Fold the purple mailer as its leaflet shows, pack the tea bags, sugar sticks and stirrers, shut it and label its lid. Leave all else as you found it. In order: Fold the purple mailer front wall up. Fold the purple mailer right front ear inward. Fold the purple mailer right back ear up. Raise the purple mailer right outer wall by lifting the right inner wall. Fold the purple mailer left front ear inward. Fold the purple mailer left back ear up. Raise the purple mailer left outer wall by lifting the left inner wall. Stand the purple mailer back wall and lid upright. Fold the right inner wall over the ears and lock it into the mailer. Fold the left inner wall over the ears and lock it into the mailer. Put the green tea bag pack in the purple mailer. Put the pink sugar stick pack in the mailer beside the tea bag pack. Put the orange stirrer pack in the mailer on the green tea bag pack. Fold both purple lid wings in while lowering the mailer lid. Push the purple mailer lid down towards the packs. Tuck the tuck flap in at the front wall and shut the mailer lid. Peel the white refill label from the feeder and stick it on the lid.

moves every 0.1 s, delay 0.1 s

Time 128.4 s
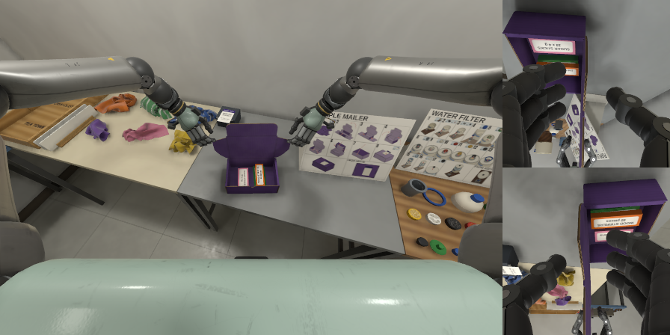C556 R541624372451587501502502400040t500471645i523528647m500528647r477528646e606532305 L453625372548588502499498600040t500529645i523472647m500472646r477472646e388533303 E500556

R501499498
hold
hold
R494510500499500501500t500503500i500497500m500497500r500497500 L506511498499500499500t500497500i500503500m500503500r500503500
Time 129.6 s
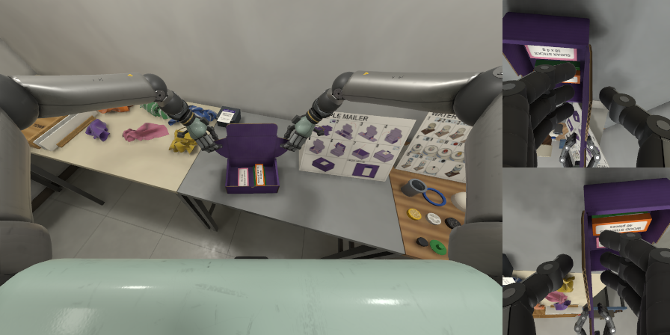C556 R536635374451587498502499400025t500478644i523521646m500521646r477521646e600539310 L459636371549587500499500600023t500522645i523482647m500481646r477482646e391540307 E500556

Rt500504500i500495500m500495500r500495500 Lt500496500i500505500m500505500r500505500
Rt500505500i500495500m500495500r500495500 Lt500496500i500505500m500505500
Rt500505500i500495500m500495500r500495500 Lt500496500i500505500m500505500r500505500
Rt500504500i500495500m500495500r500495500 Lt500496500i500505500m500505500r500505500
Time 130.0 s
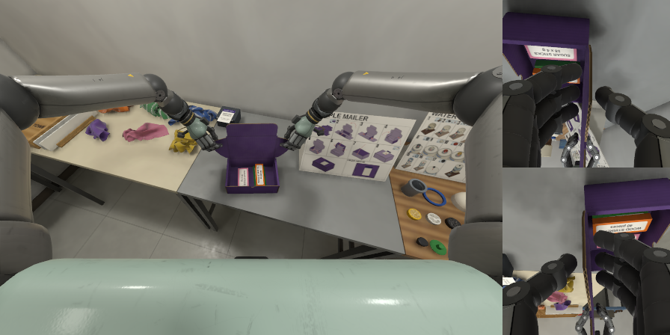C556 R536635374451587498502499400016t500482645i523515647m500516647r477516647e600539309 L459636371549587500499500600013t500518644i523487647m500487647r477486646e392540307 E500556

Rt500505500i500495500m500495500r500495500 Lt500496500i500505500m500505500r500505500
Rt500505500i500495500m500495500r500495500 L500499499t500496500i500505500m500505500r500505500
Ri500495500m500495500r500495500 Lt500496500i500505500m500505500r500505500
Rt500505500i500495500m500495500r500495500 Lt500496500i500504500m500504500r500505500
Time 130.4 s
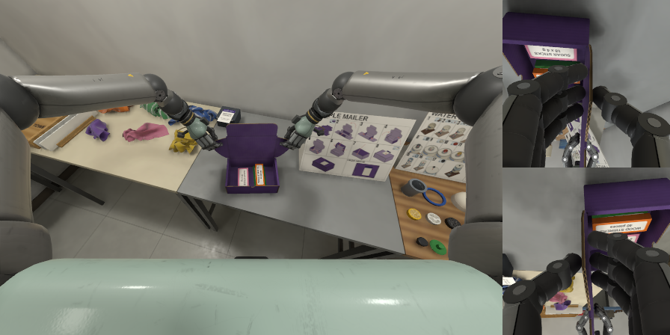C556 R536635374451587498502499400005t500487645i523510647m500510647r477510647e600539309 L459636371549587500499500600003t500514645i523493647m500492647r477492647e392540307 E500556

Rt500505500i500495500m500495500r500495500 Lt500496500m500503500
Rt500502500r500499500 Lt500497499i500502499m500502499r500501499
Rt500504498i500498499m500498499r500498499 Lt500492496i500504498m500504498r500503498
Rt500509495i500496497m500496497r500495497 Lt500488494i500507497m500506497r500505497
Rt500513493i500494496m500494496r500493496
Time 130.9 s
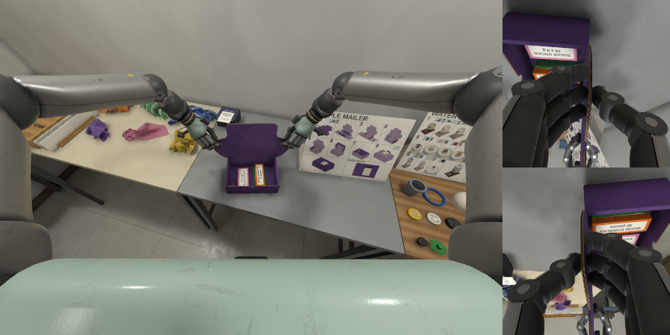C556 R536635374451587498502499400000t500489645i523507647m500507647r477508647e600539309 L459636371549587500499500600000t500512645i523495647m500495647r477495646e392540307 E500556

Rt500512494i500494497m500494497 Lt500488495i500508497m500507497r500506498
R500499499i500493497m500493497r500493497
hold
R500499499 Li500507497r500505498
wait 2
R499499494497511500500 L501499494497489499500
R498499488494522501500 L502499489493478499500e484505491
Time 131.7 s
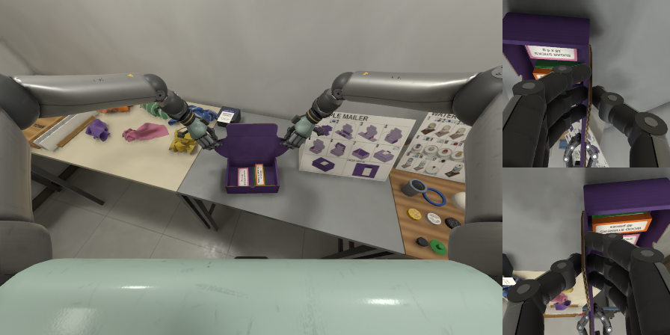C556 R536635374451587498502499400000t500491644i523507646m500507646r477507646e600539310 L459636371549587500499500600000t500511644i523495647m500495646r477495646e392540307 E500556

R497499485493526502500 L503499486493474498500e485505489
R496499486493527502500 L504499486493473497500e484508488
R495499488493527503500i500495498m500494498r500492497 L505499488493474496500
R493500488494527504500 L507499489494474496500i500504498m500506498r500508497
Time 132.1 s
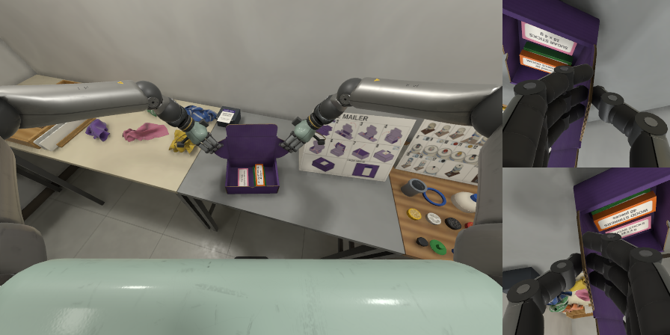C556 R535635370450586508467489406000t500491644i523505646m500506646r477508647e609542304 L459636367549586510463511592000t500511644i523497646m500495646r477494647e383542301 E500556

R491500488494527505500 L509500490494474496500
R490500488494526505500e510509492 L510500490494474495500
R489501489496526506500e509507493 L510501490496474493500
R488501490497527507500 L511501491497473493500
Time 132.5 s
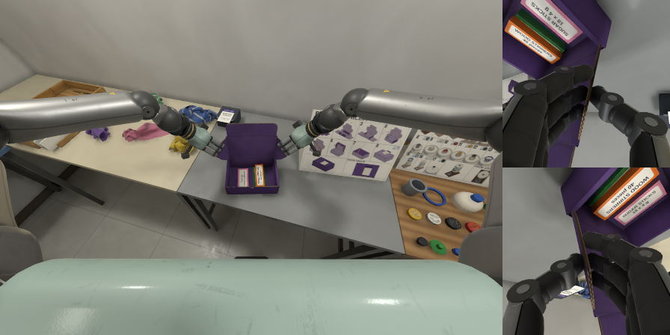C556 R533634366451585520434479428000t500491644i523505646m500506646r477507647e616546299 L462635363548585522432521570000t500511644i523497646m500495647r477493647e378546297 E500556

R488502490498527507500 L511502492498473493500
R488503490499526507500 L512503492499474493500i500503499m500506497r500510496
R487504490501526507500 L512504491501474493500
R487505488503525507500 L512505490503474493500e504513502
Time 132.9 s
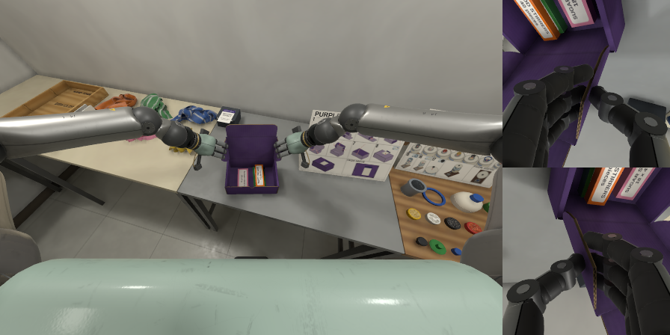C556 R528635363454581537414469460000t500491644i523506646m500507647r477507647e619551296 L467636360545581538412531538000t500511644i523497646m500495647r477493648e375551294 E500556

R489510484506520506500 L509510487506480494500e501515500
R491515479509514506500 L507515482510486494500
R495521475512507505500e508527485 L503521478513493496500t500490496i500505498m500508496r500511495
R498527473514500503500t500509496i500492496m500492496e511535477 L500526477515499498500e489543475
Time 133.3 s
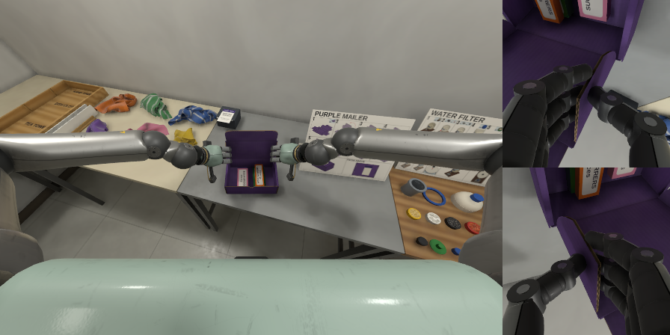C556 R524637358461572557409463484000t500492643i523507647m500507647r477507647e621559293 L471639354538572558408537513000t500510644i523496647m500494647r477493648e374558292 E500556

R500530476515497502500e509545472 L498528480516502499500e492550470
R501532479516497501500t500508497i500490495m500491496e504550471 L496530483517503500500e498551471
R502529485516497500500e497544479 L495526487517502501500e504545476
R502524489514498499500 L496521491515501501500e507537483
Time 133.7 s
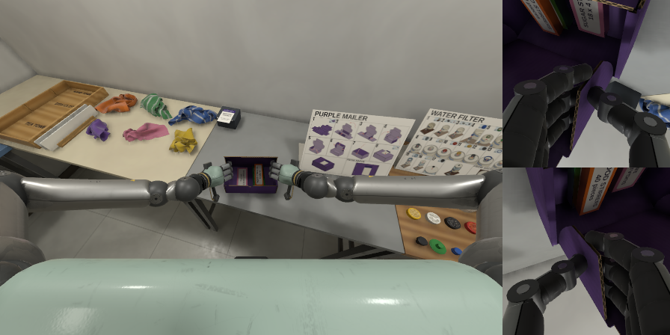C556 R524648349458556571410464475000t500493643i523508647m500508647r477508647e625576283 L472650346540557572409535522000t500510644i523496647m500494647r477494647e371577281 E500556

R502516493509499499500i500491496r500490496 L497513495510501501500
R501509496 L498506498
R500505498
R500504498500499500500
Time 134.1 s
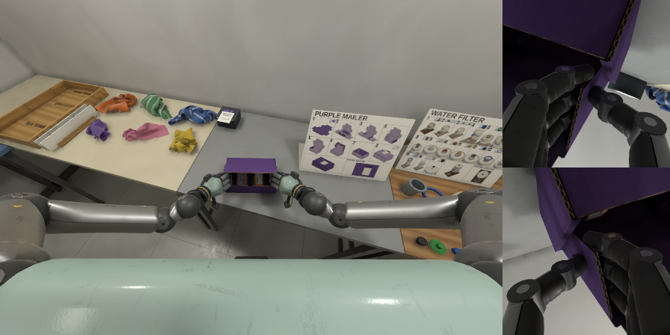C556 R525653346457546578410469469000t500492643i523506647m500508647r477509647e623585279 L471656344540546579409530529000t500510644i523498646m500494647r477493647e373587277 E500556

Lt500491496i500502498m500509496r500512494
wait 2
Rt500507498i500493497r500488495
Rt500505499i500495498m500493498r500492497
R501503498t500502499i500499499m500498499r500498499
Rt500500499i500501500m500501500r500501500
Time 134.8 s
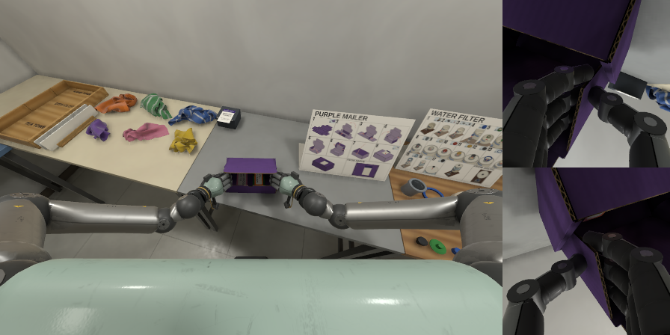C556 R525653346456545578411469468000t500492643i523507647m500508647r477509647e623585279 L471656343540546579409530529000t500510644i523497646m500494647r477493647e373588277 E500556

R502503499t500499500
R502503499t500499500i500501500m500501500
R502502498t500499500r500500499
R502501498t500496500i500503500m500503499r500502499
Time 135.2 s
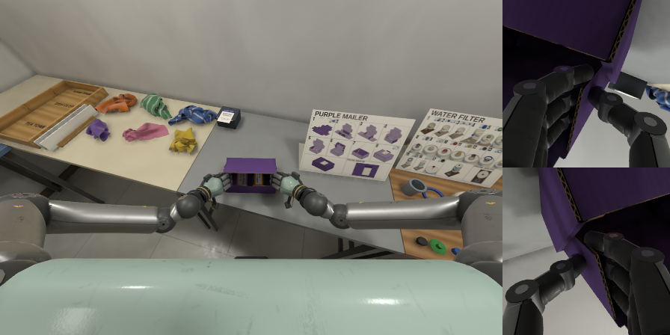C556 R525654346456546577411469468001t500491643i523508647m500510647r477512648e623585278 L471656343540546579409530529000t500510644i523497646m500494647r477493647e373587276 E500556

R502499496t500490501i500509500m500508499r500506499
R502496493t500487501i500512499m500512498r500510498 Li500502500
R501490486t500490501m500510499r500509498 L500500498
R500484479t500494501i500506500m500505500r500505499
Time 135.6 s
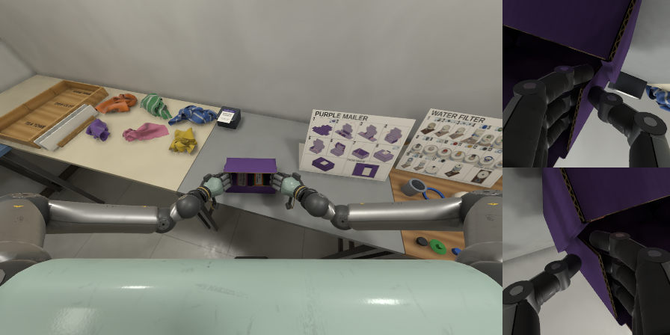C556 R526654344456546577410469468015t500484644i523515647m500517646r477518647e624584277 L471656343540546579409530529000t500510644i523497646m500494647r477493647e373587276 E500556

R502479473m500501501r500500501
R508478471m500499501r500498501
R523483478500500500500
R536488489499498499500t500497500i500503500m500502500r500502500
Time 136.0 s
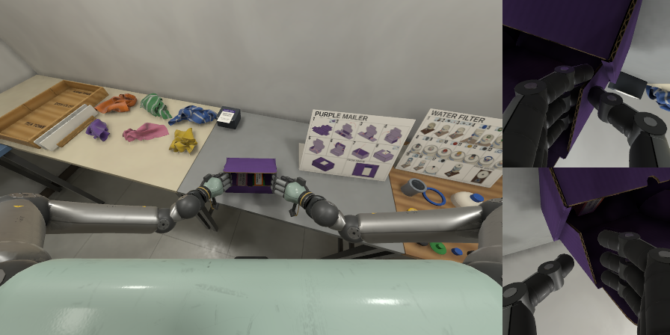C556 R528646334456546577410469468025t500478645i523520647m500522647r477522647e629582271 L471656343540546579409530529000t500510644i523497646m500494647r477493647e373587276 E500556

R537490505497492496500t500493500i500506500m500506500r500506500
R531491518494487493500t500490500i500509500m500509500r500509500
R521491528491484489500t500488500i500511500m500511500r500511500
R511489533490482487500t500488500i500512500m500511500r500512500
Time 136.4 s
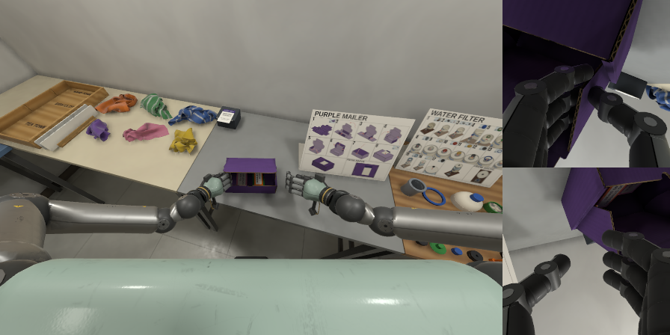C556 R542641335452552570413473460035t500473645i523525647m500526647r477526647e639565259 L471656343540546579409530529000t500510644i523497647m500494647r477493647e373588277 E500556

R502485538490480485500t500491500i500509500m500509500e491480535
R494484539491478484500t500494500e481480552
R484484537493478482500
R475486533494479481500
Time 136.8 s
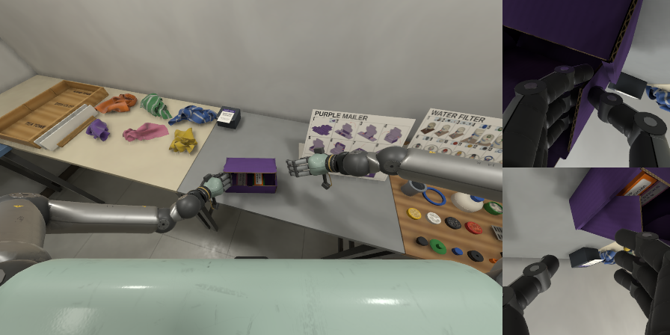C556 R544636350447571546423484438056t500463645i523536647m500537647r477537647e635556272 L471656343540547579409530529000t500510644i523497647m500494647r477493647e373587276 E500556

R467489527495478481500
R462492520497478481500 Lm500510496
R458494515499478481500
R457499510500479481500e437478547 Lt500492497
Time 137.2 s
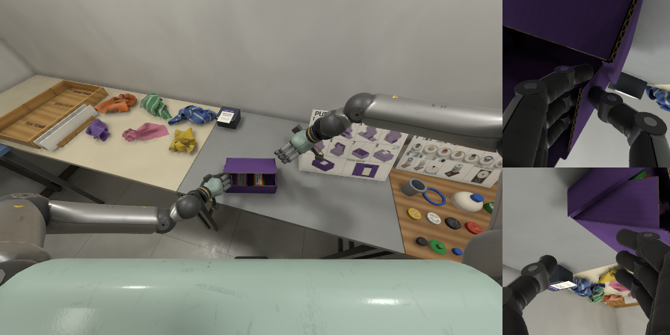C556 R531632362458587525445497416059t500461645i523537647m500538647r477537647e616548298 L471656343540547579409530529000t500510644i523497647m500494647r477493647e373587276 E500556

R457503506502479481500 Lt500496499i500501500m500505498r500505498
R457507503504478481500 Lt500500499i500499500m500499500r500501500
R463513499505480484500 L499499499t500501500r500499500
R473517495504484488500 L498499500i500499500m500499500
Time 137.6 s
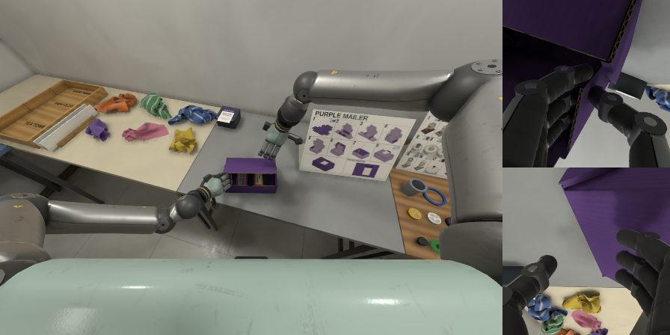C556 R513633365477596516477511403059t500461645i523537647m500538647r477537647e588540316 L471655343540547579409530529000t500511644i523497647m500494647r477492647e373587276 E500556

R484515494503490492500 Lt500501500i500498500m500499499r500500499
R494509495 L500499499t500502500i500498500m500498499r500500499
L500499499t500506500i500494500m500494500r500496499
L500499499t500511500i500488500m500490500r500492499
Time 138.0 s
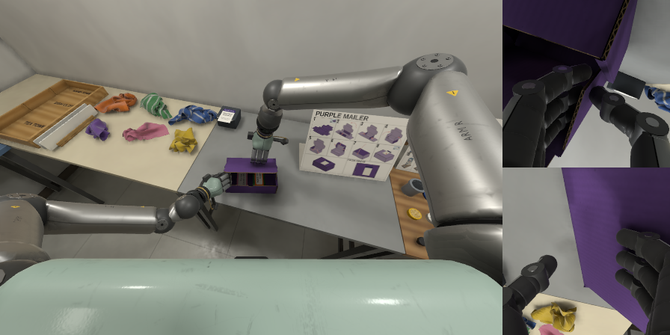C556 R505640364487598518494517402059t500461645i523537647m500538647r477537647e575540320 L470655343541546579409530529003t500512644i523495647m500492647r477489647e373587275 E500556

Ri500501500 L499497498t500512501i500485500m500489500r500489499
L498495496t500508501r500492500
L498488490t500503501r500496500
L499480481t500499500
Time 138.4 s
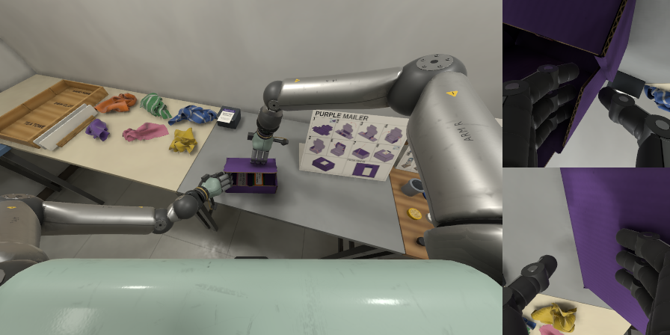C556 R505640363487598518494517402059t500461645i523537647m500538647r477537647e575540320 L469655342541547579409531529023t500523645i523482647m500482647r477480646e372586274 E500556

R501500498i500502500 L494478476t500499500i500499500
L485479475m500499500
L473485480500502500500t500504500i500496500m500496500r500496500
R501501498 L462492486499505500500t500507500i500493500m500492500r500493500
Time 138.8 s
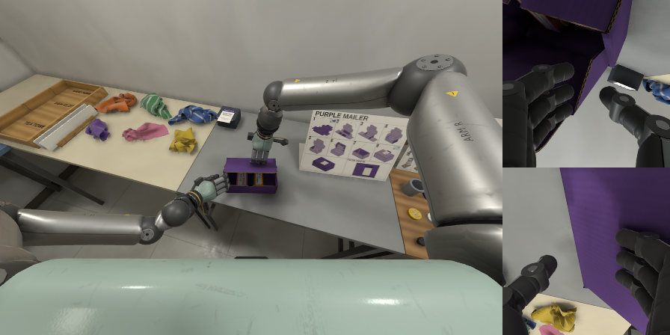C556 R505640363487598518494517402059t500461645i523536646m500538647r477537647e575540320 L465646333540547579409530529025t500523645i523479647m500480647r477479646e366582268 E500556

R501505495i500503500 L464497485496512500500t500510500i500490500m500490500r500490500
R501511490 L478500478492520500500i500492500m500492500
R501514489 L492501473490525501500
R501514490i500505501 L502500471489526502500t500503500
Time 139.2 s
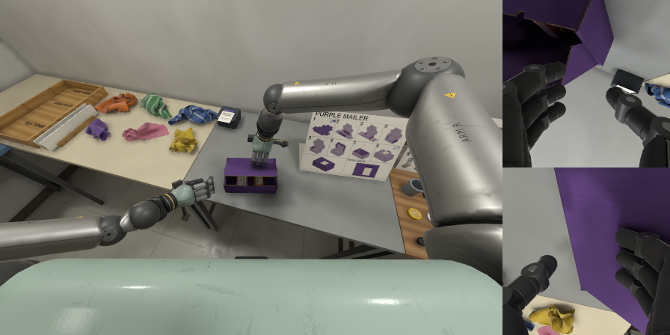C556 R505642362487598518494517402059t500461645i523536646m500538647r477537647e576542320 L452644326554551567416533542042t500530645i523471647m500471647r477471647e356564252 E500556

R501510493 L510497472489527504500
Ri500506501 L517495474489528505500
R501501498i500507501 L523493478489528506500e505497529
L526491482490527507500
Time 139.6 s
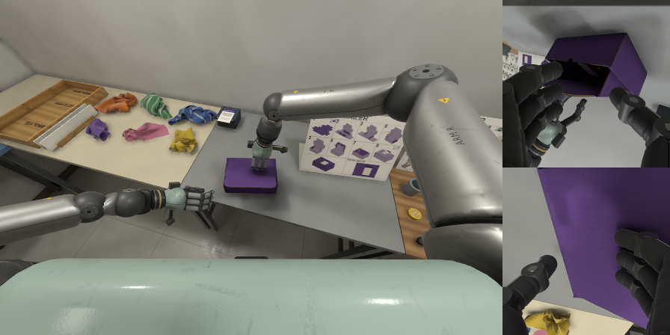C556 R505646359487598518494517402059t500461645i523535646m500538647r477537647e576544320 L455644313571562533436538566046t500533645i523469647m500469647r477469647e354557249 E500556

Ri500508501 L529489486491528508500
L531488489492528508500
L532485493493528509500
R501500498i500508501 L533484496494527510500
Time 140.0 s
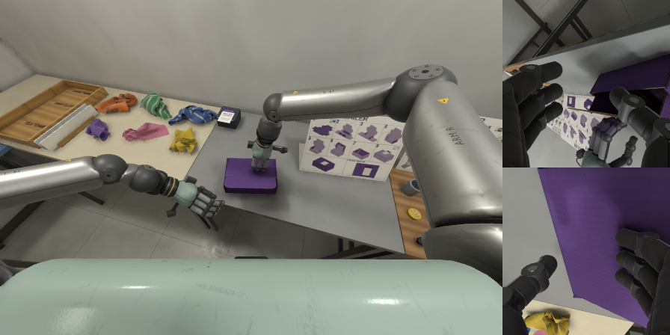C556 R505646359487598518494517402059t500461645i523536646m500538647r477537647e576544320 L467640306570571495462543582047t500533645i523469647m500469647r477469647e360558268 E500556

L534484499495527511500
L535486502496527511500
L534489505497527511500e570479564
L534492509499526511500
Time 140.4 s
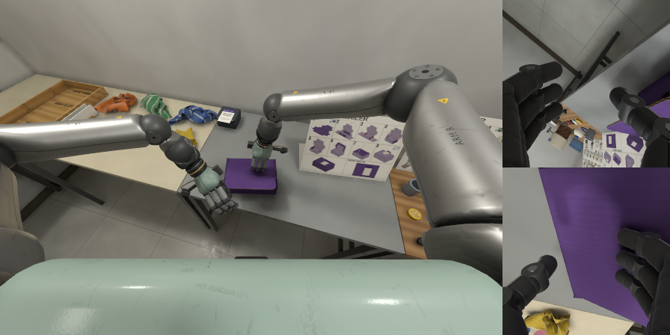C556 R505647359487598518494517402059t500461645i523538647m500538647r477537647e576544320 L480634305549579463491546588047t500533645i523469647m500469647r477469647e380553298 E500556

Ri500506500 L529495510500523509500
L522498508500517507500
L512500505500510504500
Ri500505500
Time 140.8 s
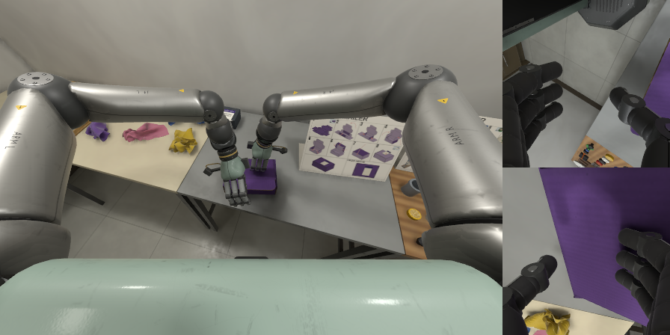C556 R504647359487598518494517402059t500461645i523539647m500538647r477537647e575544319 L491632309523583450514548586047t500533645i523469647m500469647r477469647e409545316 E500556

Ri500504500
hold
Ri500503500
hold
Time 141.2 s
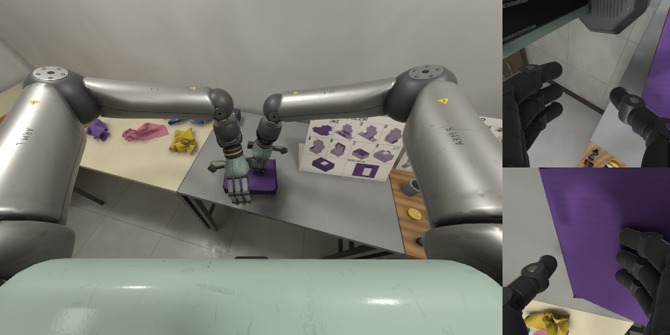C556 R505647359487598518494517402059t500461645i523540647m500538647r477537647e575544320 L492632310521583449517548586047t500533645i523469647m500469647r477469647e413544317 E500556

Ri500502500
L501500499
hold
Ri500501500 L500500499
hold
